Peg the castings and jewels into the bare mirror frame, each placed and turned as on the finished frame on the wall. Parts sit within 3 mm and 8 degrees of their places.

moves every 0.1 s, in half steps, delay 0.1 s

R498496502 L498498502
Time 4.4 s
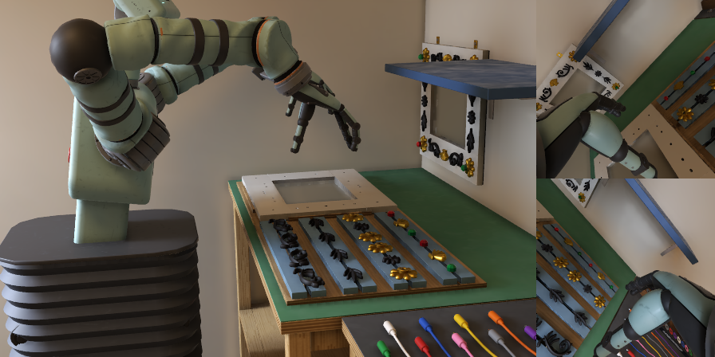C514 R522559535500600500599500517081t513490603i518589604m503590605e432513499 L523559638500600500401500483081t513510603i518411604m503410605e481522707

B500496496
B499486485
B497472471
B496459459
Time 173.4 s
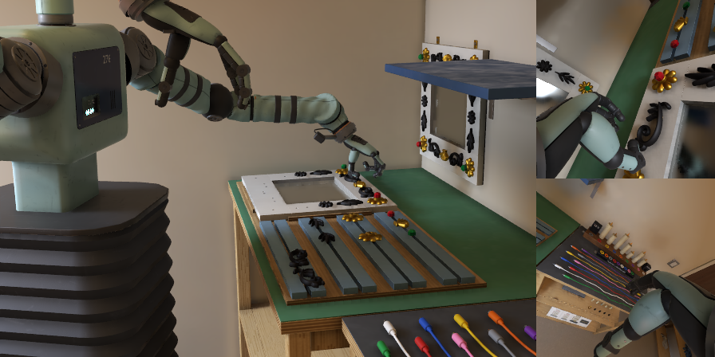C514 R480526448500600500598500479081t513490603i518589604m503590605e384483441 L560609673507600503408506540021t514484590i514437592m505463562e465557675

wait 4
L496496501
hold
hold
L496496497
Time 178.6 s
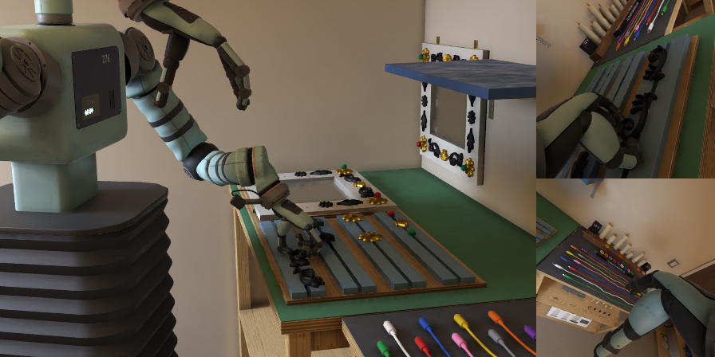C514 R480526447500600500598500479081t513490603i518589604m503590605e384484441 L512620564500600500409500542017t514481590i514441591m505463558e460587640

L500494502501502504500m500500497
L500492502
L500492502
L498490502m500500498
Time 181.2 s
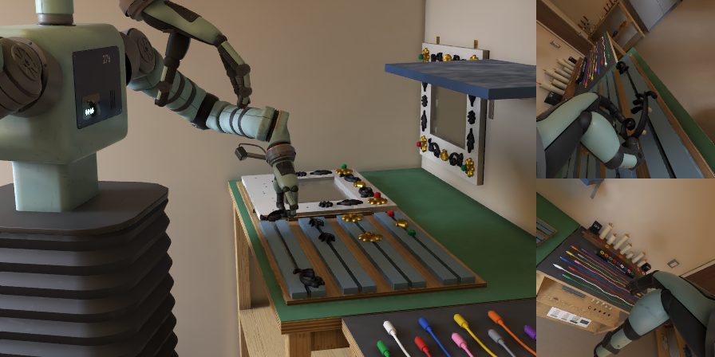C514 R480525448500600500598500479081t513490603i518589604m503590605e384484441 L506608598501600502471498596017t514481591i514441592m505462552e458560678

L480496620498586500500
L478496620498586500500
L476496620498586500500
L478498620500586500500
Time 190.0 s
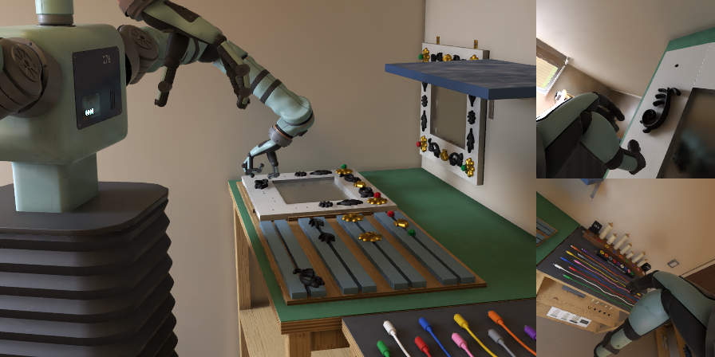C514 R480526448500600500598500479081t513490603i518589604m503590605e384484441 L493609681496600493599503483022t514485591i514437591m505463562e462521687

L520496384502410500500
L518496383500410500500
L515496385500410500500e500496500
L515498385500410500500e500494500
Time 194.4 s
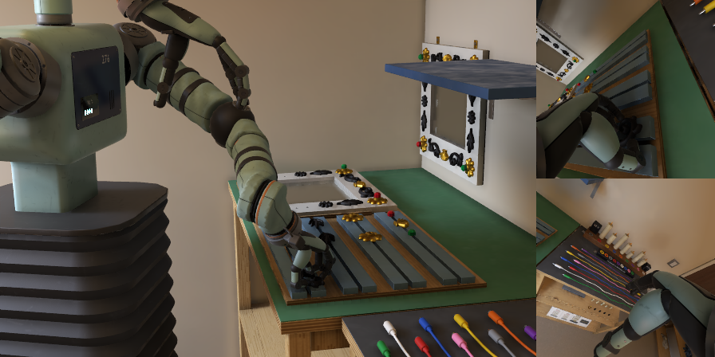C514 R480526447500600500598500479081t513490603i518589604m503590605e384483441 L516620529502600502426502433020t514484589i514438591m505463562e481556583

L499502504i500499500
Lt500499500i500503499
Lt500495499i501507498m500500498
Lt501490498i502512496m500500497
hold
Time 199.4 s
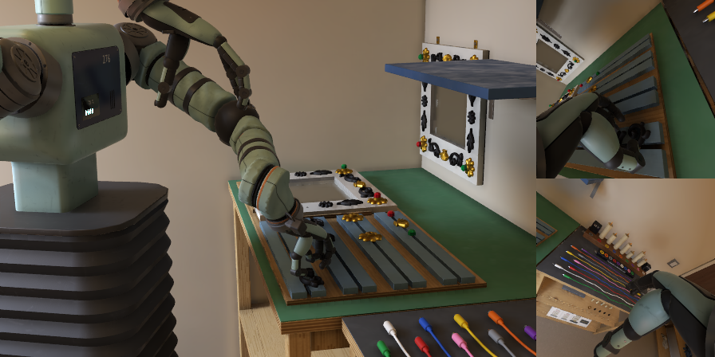C514 R480526447500600500598500479081t513490603i518589604m503590605e384483442 L517615530500600500426500432021t513484591i514437591m505464563e483556585

L497498504
L497502505
L497506505502500498500
L497508505
L497508504e499496496
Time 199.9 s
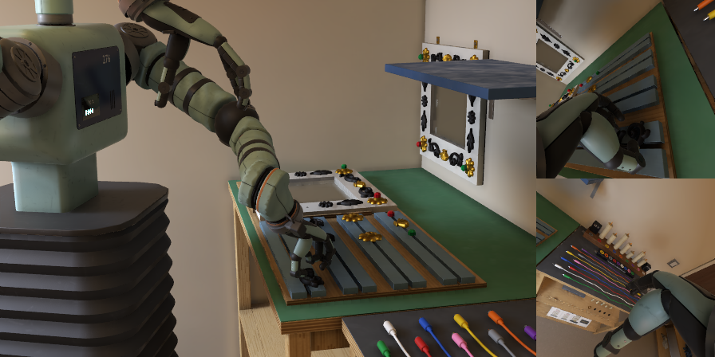C514 R480526447500600500598500479081t513490603i518589604m503590605e384483442 L516616530501600501426501432021t513484590i514437591m505464563e482556585

L498510502e501492494
L500512502e500494492
L499512504e497496493
L499510504e497496493
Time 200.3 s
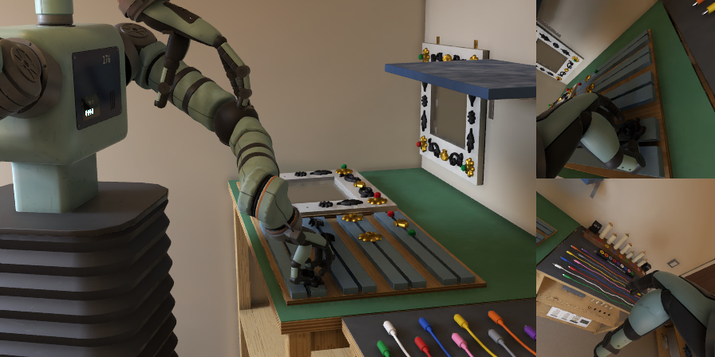C514 R480526447500600500598500479081t513490603i518589604m503590605e384483442 L516619530501600501426501432021t513484590i514437591m505464563e482555584

Le499496496
hold
Lt501496501i500505501
hold
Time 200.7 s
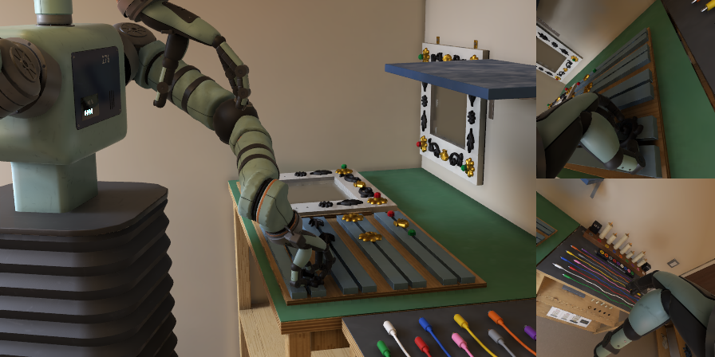C514 R480526447500600500598500479081t513490603i518589604m503590605e384483442 L516620530501600501426501433021t513484590i514437591m505464563e483555584

hold
Lt500501500i501505500
Lt500499500i500503499m500500499
Lt500494498i501507497m500500498
Lt501489497i502510496m500500497
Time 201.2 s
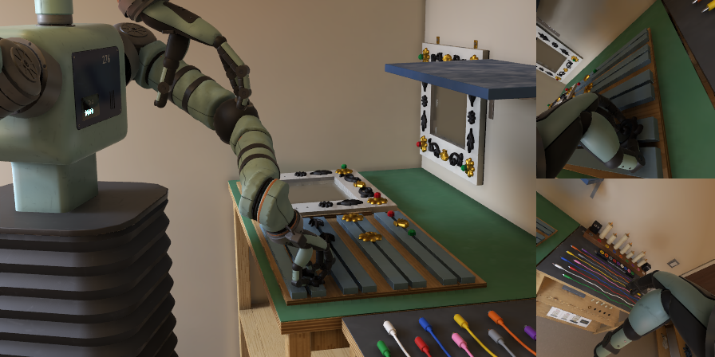C514 R480526447500600500598500479081t513490603i518589604m503590605e384483442 L517620531501600501426501432019t514483590i514440591m505464562e483554584

L496502501t501489497i502511496m500500497
L498502502498498502500t501488497i502512496m500500497
L499498504493498505500m500500497
L499496504493498507500
L500496502497498504500m500500497
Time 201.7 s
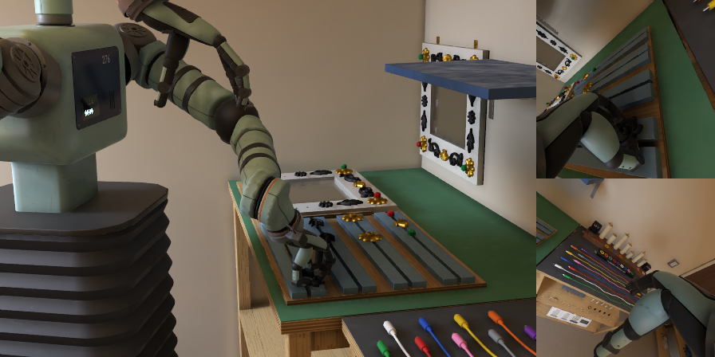C514 R480526447500600500598500479081t513490603i518589604m503590605e384483442 L517620531499600499427499432018t514482591i514440591m505463558e483554585

L498494502
L498492502
L497492504m500500498
L497490504
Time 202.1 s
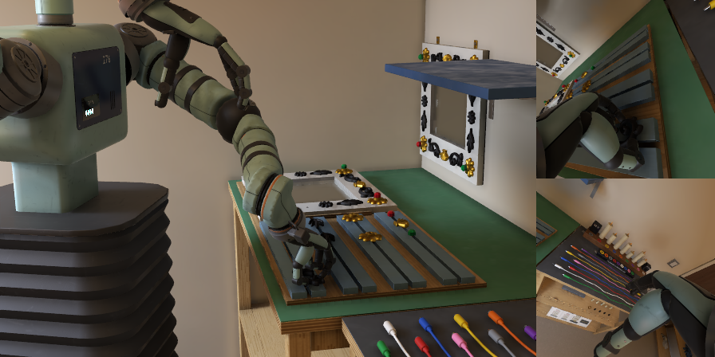C514 R480526447500600500598500479081t513490603i518589604m503590605e384483442 L517619530497600498427497431018t513482591i514440592m505463555e484554585

L500490502
Lm500499499
hold
hold
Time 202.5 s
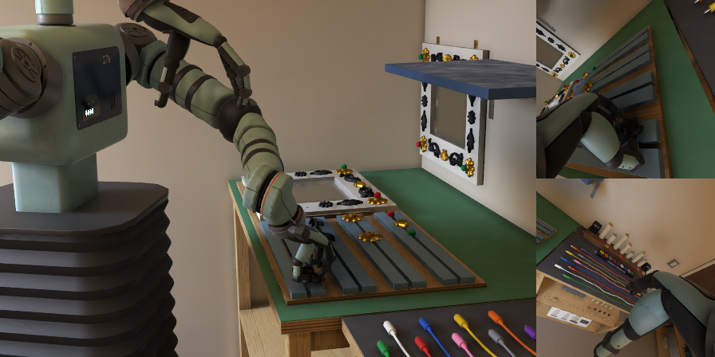C514 R480526447500600500598500479081t513490603i518589604m503590605e384483442 L517618530497600498427497431018t513482591i514440592m505463554e484554586

hold
L495480503e502500502
L494462507500506500500e490532518
L493454535500524500500e503548564
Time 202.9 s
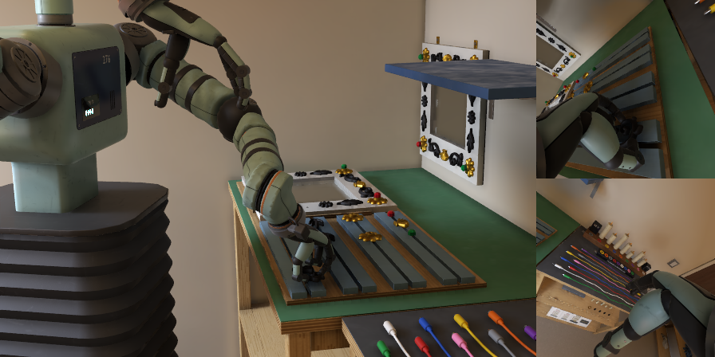C514 R480526447500600500598500479081t513490603i518589604m503590605e384483442 L517616530497600498428497431018t513482591i514440592m505462553e484554586

L490454569500542500500e525532609
L486468597500562500500
L481486613502574500500
L478496618502578500500
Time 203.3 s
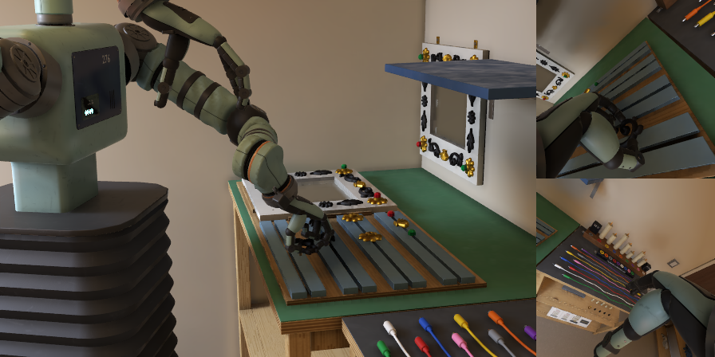C514 R480526447500600500598500479081t513490603i518589604m503590605e384483442 L515608546497600499407497463018t514482591i514440592m505462553e489561618

L476498618502580500500
L477500616504580501500
L477500616504580501500e465430662
L477498616502582502500
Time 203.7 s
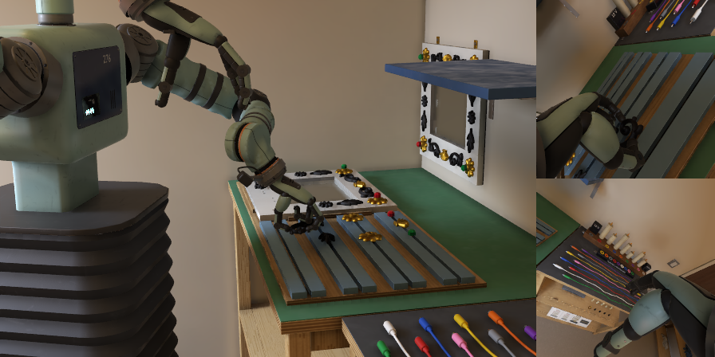C514 R480526447500600500598500479081t513490603i518589604m503590605e384483442 L511608571498600502402498522018t514482591i514440592m505462553e486551655

L476498618502582502500
L476498618502582502500
L477498612500578502500
L482496590498562500500e460406545
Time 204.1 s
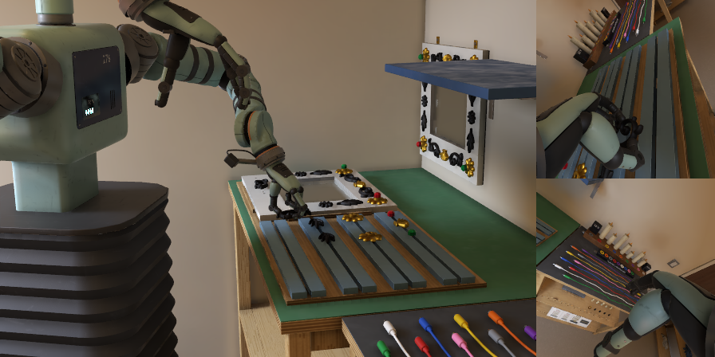C514 R480526448500600500598500479081t513490603i518589604m503590605e384483441 L506608597499600505433496574018t514482591i514440592m505462553e472530679

L488496567498546500500e482422519
L491498555500538502500
L491498553500536502500
L490498557502538500500e484474509
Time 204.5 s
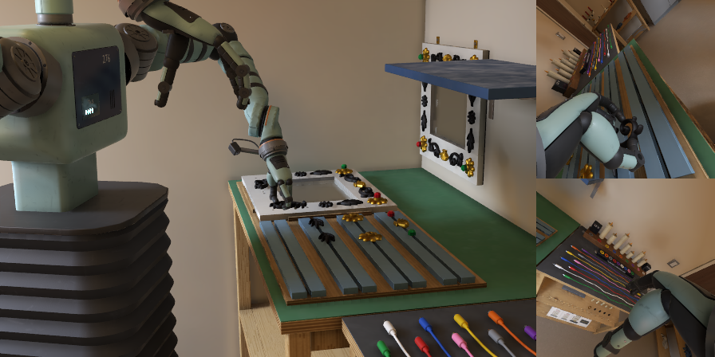C514 R480526447500600500598500479081t513490603i518589604m503590605e384483441 L504608610501600504460497592018t514482591i514440592m505462553e469518682

L490496561500540498500e462506527
L485496564500542500500e458514528
L486498569500546500500
L485498585500560500500
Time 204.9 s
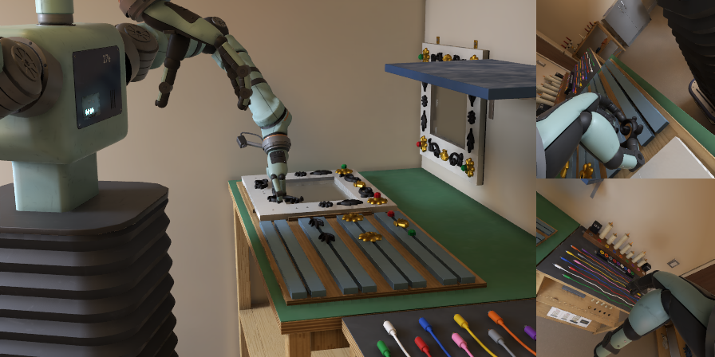C514 R480526447500600500598500479081t513490603i518589604m503590605e384483442 L502608623502600504489496599018t514482591i514440592m505462553e463517686

L482498600498572500500
L480498610498578500500
L479500612500578500500
L479510602502572500500t502488495
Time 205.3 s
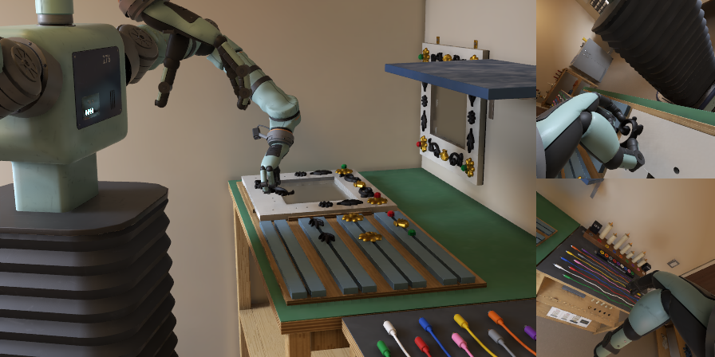C514 R480526447500600500598500479081t513490603i518589604m503590605e384484441 L498608647505600500546498589018t514482591i514440592m505462553e458518688

L483522586502560500500
L489528553502538500500
L496530520
L497518505
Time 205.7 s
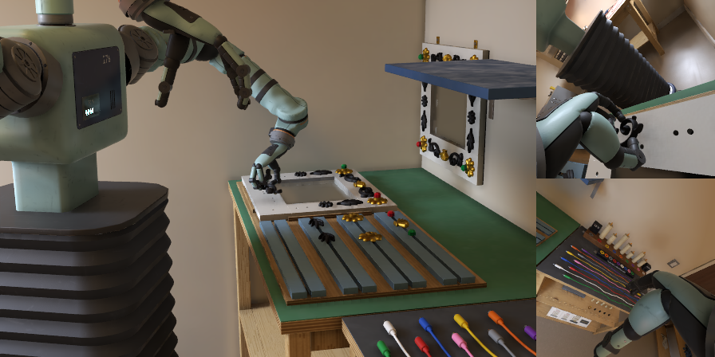C514 R480526448500600500598500479081t513490603i518589604m503590605e384484441 L496612662505600498574498567018t515482591i514440592m505462553e460521688

L496504501502502498500
L498498500
hold
hold
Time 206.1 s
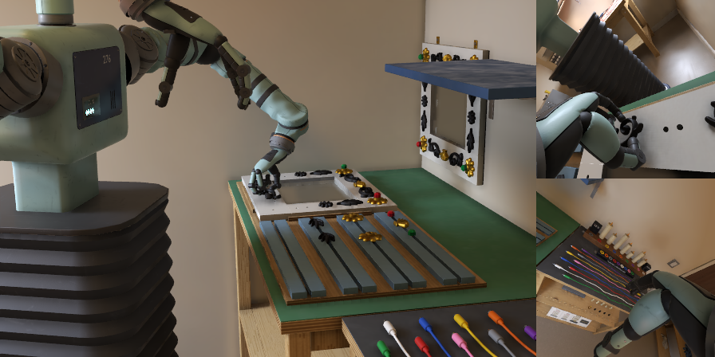C514 R480526448500600500598500479081t513490603i518589604m503590605e384483442 L496615663505600499575497566018t515482591i514440592m505462553e460523688

hold
L498498498
hold
hold
hold
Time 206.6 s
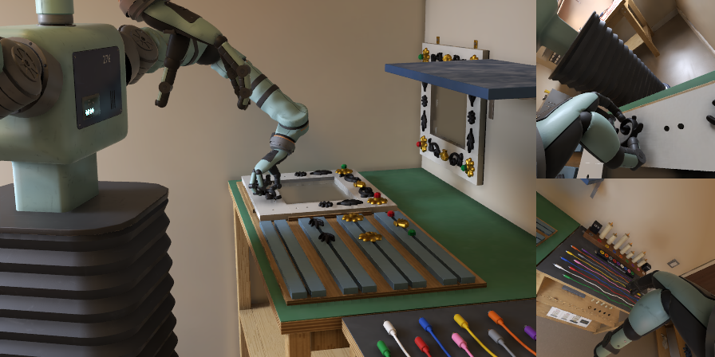C514 R480526448500600500598500479081t513490603i518589604m503590605e384483441 L496615663505600499575497566018t515482591i514440592m505462553e460523687

L500498498498506502500
L500500498498512502500
hold
hold
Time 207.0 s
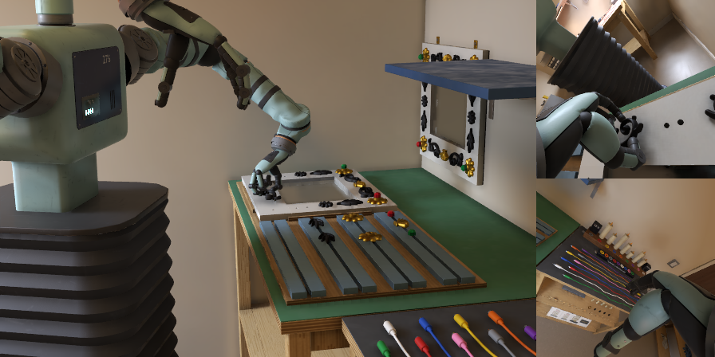C514 R480526448500600500598500479081t513490603i518589604m503590605e384483441 L496615662504600498579498562018t515482591i514440592m505462553e461524687

hold
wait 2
L498498500
hold
L498500500498502500500
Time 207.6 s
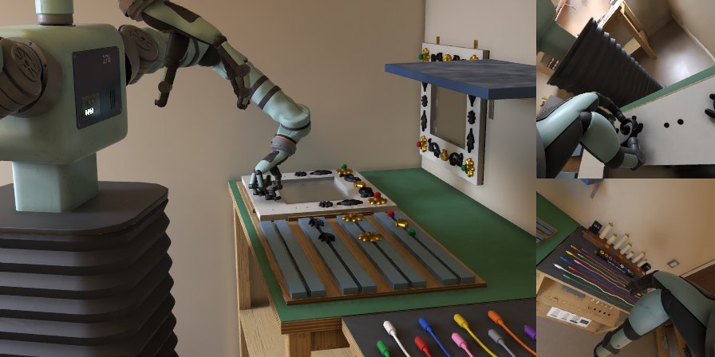C514 R480526448500600500598500479081t513490603i518589604m503590605e384483441 L496615662504600498579498562018t515482591i514440592m505462553e461524687

L498502500
L498500500500500500500
hold
Lt499488496
hold
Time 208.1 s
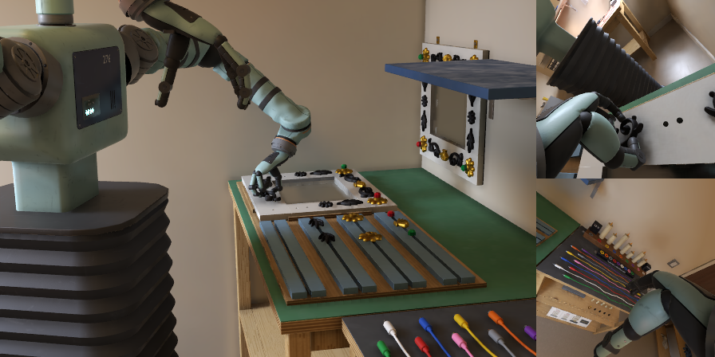C514 R480526448500600500598500479081t513490603i518589604m503590605e384483441 L496616662504600497579499561018t515482591i514440592m505462553e462525687

hold
L498500500
L498502500
hold
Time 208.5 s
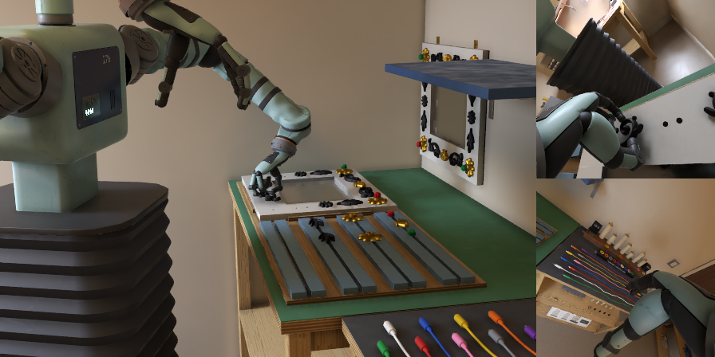C514 R480526448500600500598500479081t513490603i518589604m503590605e384483441 L496616662504600497579499561018t514482591i514440592m505462553e462525687

hold
hold
L498502500e505496497
L498506500t500491497i501509497
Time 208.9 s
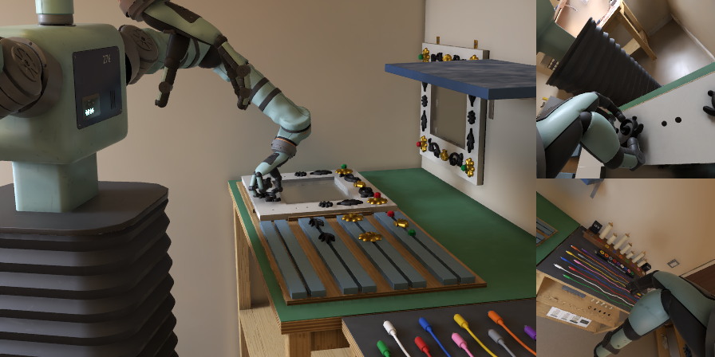C514 R480526448500600500598500479081t513490603i518589604m503590605e384483441 L496617662504600497579499561018t514482591i514440592m505462553e462525686

L498504500t500497499i500503499
Lt500501500i500499500
Lt500502500
Lt500503500i500497500
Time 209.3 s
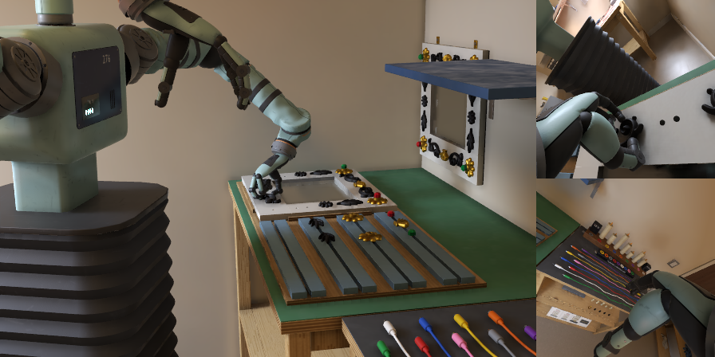C514 R480526448500600500598500479081t513490603i518589604m503590605e384483441 L496618662504600497579499561019t514482591i514440591m505462553e463525686

hold
Lt500501500
hold
Li500498501
hold
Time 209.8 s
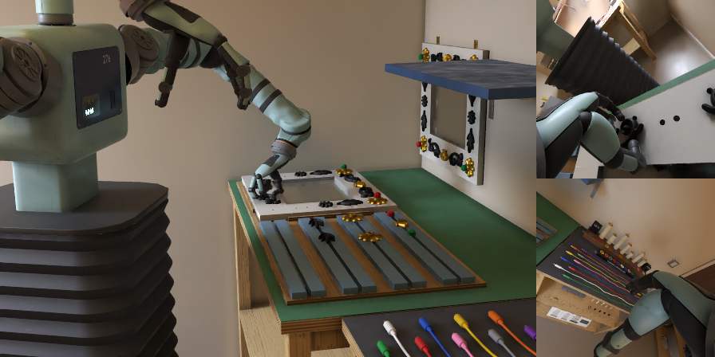C514 R480526448500600500598500479081t513490603i518589604m503590605e384483441 L496618662504600497579499561022t514485591i514437591m505462553e463525686

hold
L498482500
L498468498
L498474500m500501503e484500509
L498490500i499501500m500500505e480522510
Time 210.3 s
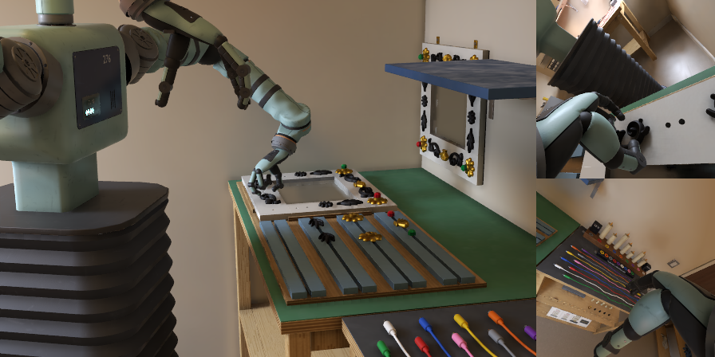C514 R480526448500600500598500479081t513490603i518589604m503590605e384483442 L496614662504600497579499561023t514485591i514436592m505463554e461524687

Lt499500500m500500505e480528508
Li500501499m500500505e478532508
Lm500500504e476538507
Lm500500503e478542506
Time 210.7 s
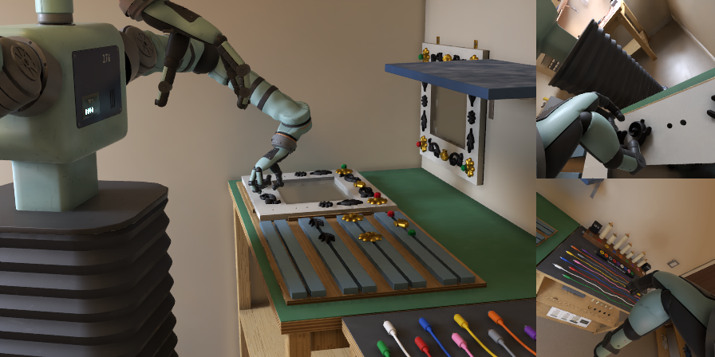C514 R480526448500600500598500479081t513490603i518589604m503590605e384483441 L496614662504600497579499561022t514485591i514437592m505463559e457529689

Lm500500502e474542505
Le475548501
Le474552499
Le475554495
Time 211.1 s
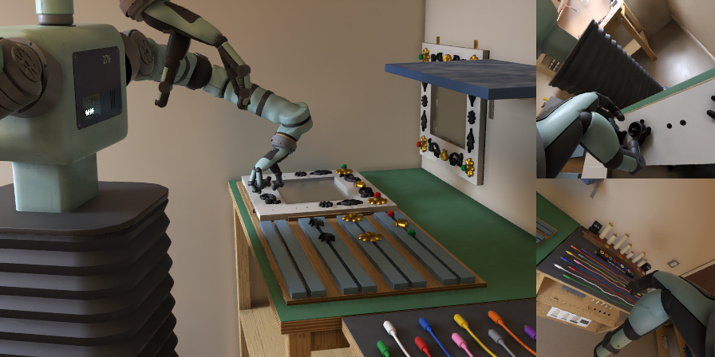C514 R480526448500600500598500479081t513490603i518589604m503590605e384483441 L496614662504600497579499561022t513485591i514437591m505463562e450541690

L498496498t500501500i500499500e478558489
L512482482500484500500t499506500i499493500e488544489
L529464457502462500500t499507501i499493501e504518493
L546466432502444500500
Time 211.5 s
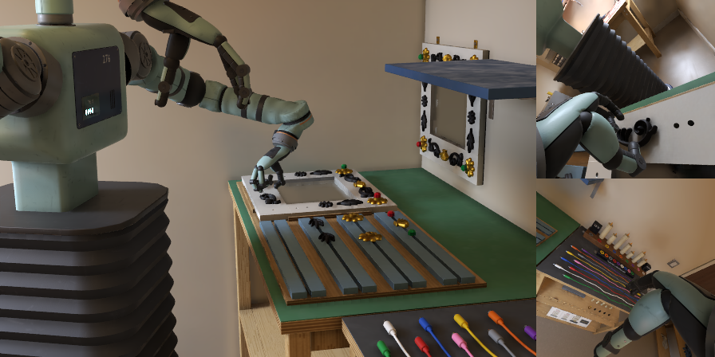C514 R480526448500600500598500479081t513490603i518589604m503590605e384484441 L499610658504600498570499571029t513489591i513432591m505463562e448550688

L560480416500430500500
L565492409500422500500
L564496407498420502500
L564496407498422500500
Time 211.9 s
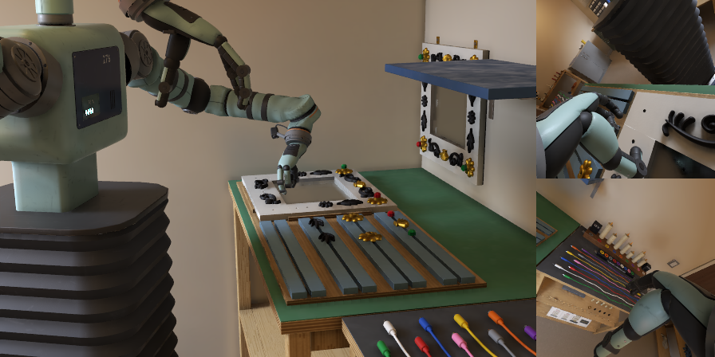C514 R480526447500600500598500479081t513490603i518589604m503590605e384483441 L513608639502600501521498598033t512492592i513430592m505463562e452555684

L566496407498422500500
L564496407498422500500
L564496407498422498500e530532461
L566496407498422498500e536536452
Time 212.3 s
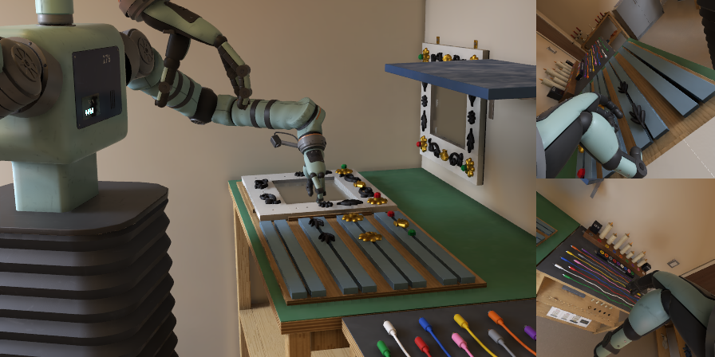C514 R480526448500600500598500479081t513490603i518589604m503590605e384483441 L527608618500600502463498593033t512492592i513430592m505463562e458561676

L566496407498420498500e545536440
L564498405498420498500e548540424
L564498407498422498500e550544406
L558504414499428496500
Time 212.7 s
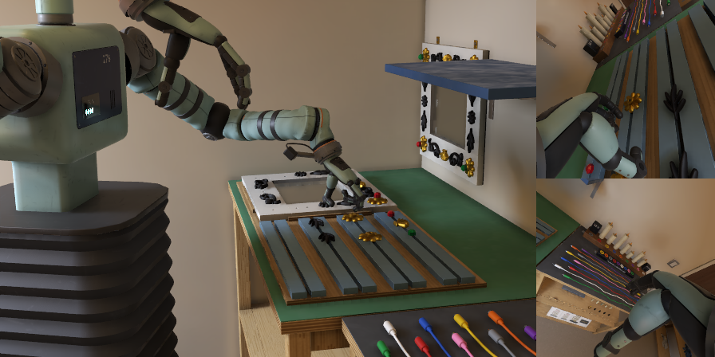C514 R480526447500600500598500479081t513490603i518589604m503590605e384483442 L541608598498600501417498555033t512492592i513430592m505463562e469570660

L552512423499436496500
L535518448501456496500
L515526475500480498500
L504520493500494498500
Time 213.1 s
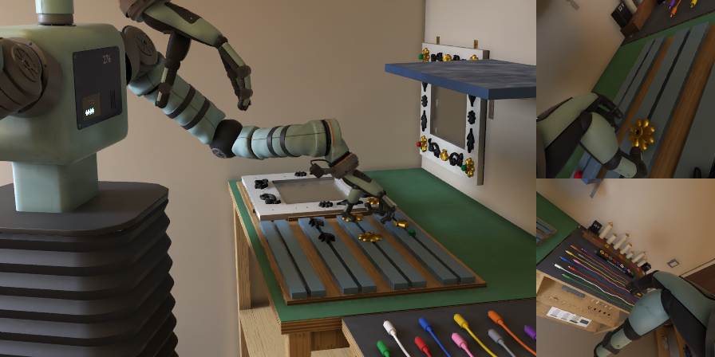C514 R480526447500600500598500479081t513490603i518589604m503590605e384483442 L550613586499600500403499524033t512492592i513430592m505463562e474575643

hold
hold
L498498502
hold
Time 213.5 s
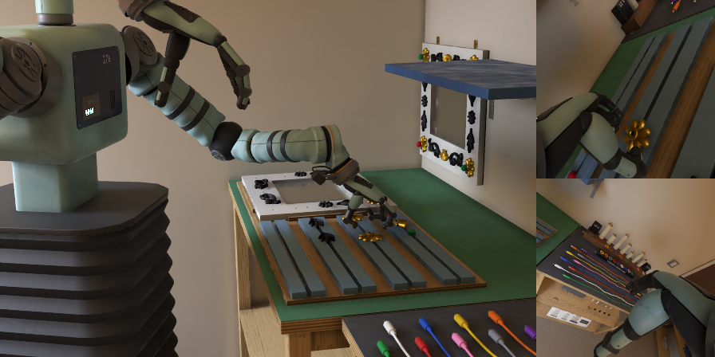C514 R480526447500600500598500479081t513490603i518589604m503590605e384483442 L550614586500600500403500524033t512492592i513430592m505463562e473576643

L500504502
L500514502
L500518502
L500516502
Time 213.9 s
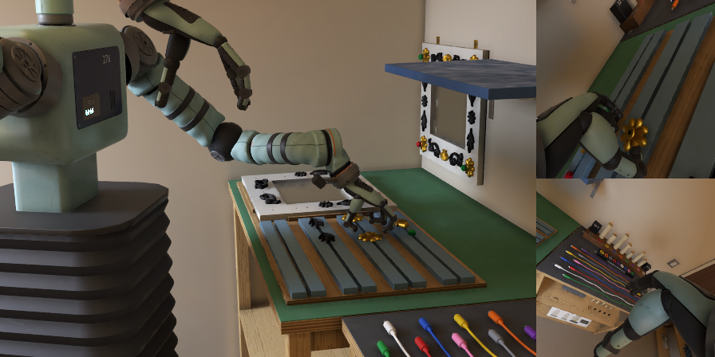C514 R480526447500600500598500479081t513490603i518589604m503590605e384483442 L550616586500600500403500524033t512492592i513430592m505463562e473576643

L498512502
L498510500
L498506502
hold
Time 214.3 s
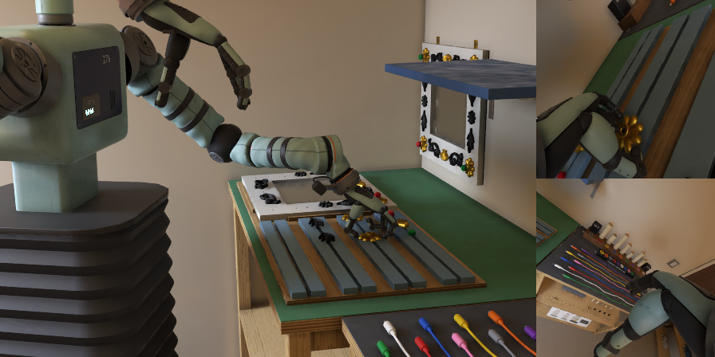C514 R480526447500600500598500479081t513490603i518589604m503590605e384483442 L550619586500600500403500524033t512492591i513430592m505463562e473577642

Lt501496499i501504499
Lt501495499i501505499
hold
Lt500500501i500502500
Lt500498501i500504500m500500498
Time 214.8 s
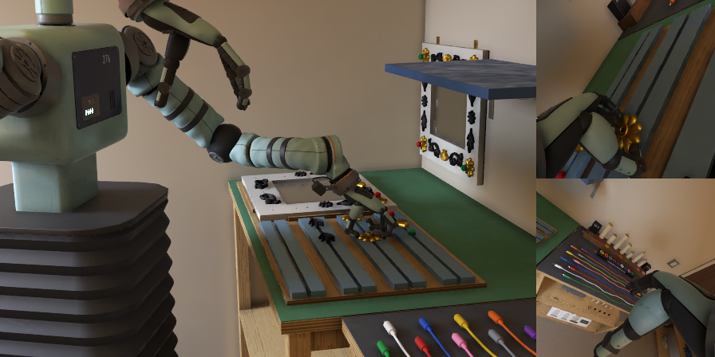C514 R480526447500600500598500479081t513490603i518589604m503590605e384483442 L550619586500600500403500524029t513489591i513432591m505463562e473577642

Lm500500497
Lt500496499i500506499
Lm500500497
L498500502
L500498502
L500496502
